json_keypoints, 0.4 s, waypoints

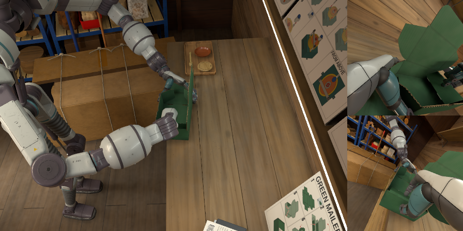R 665 -121 71, 2 24 -97, 9 97 24, 15, tips 21 34 153, 23 85 154, 9 54 89. L 679 91 35, 1 -87 -49, -100 0 0, 119, tips 21 29 143, 30 -146 143, 6 -144 146. Base. Camera 826 -1172 1278, -9 68 -73, 100 8 -5
{"right": {"points": [662.7, -149.2, 187.6, 663.4, -138.0, 66.9, 666.4, -103.9, 75.2], "thumb": [21.5, 34.3, 152.7], "index": [22.6, 85.4, 153.6], "middle": [8.8, 54.4, 88.7]}, "left": {"points": [678.5, 195.4, 94.0, 609.7, 90.6, 34.8, 748.7, 91.3, 35.1], "thumb": [21.2, 28.8, 142.5], "index": [29.5, -146.0, 143.3], "middle": [5.6, -144.3, 145.5]}, "base": [0.0, 0.0, 0.000]}

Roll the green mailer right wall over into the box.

{"right": {"points": [664.8, -123.3, 179.0, 663.7, -138.6, 59.0, 666.5, -107.4, 59.1], "thumb": [21.5, 36.2, 152.2], "index": [22.6, 82.6, 153.6], "middle": [8.7, 54.4, 90.1]}, "left": {"points": [679.0, 194.9, 94.4, 609.9, 90.2, 35.3, 748.9, 91.0, 34.9], "thumb": [21.9, 27.1, 143.4], "index": [29.5, -143.8, 144.5], "middle": [5.6, -145.3, 145.5]}, "base": [0.0, -0.1, -0.001]}
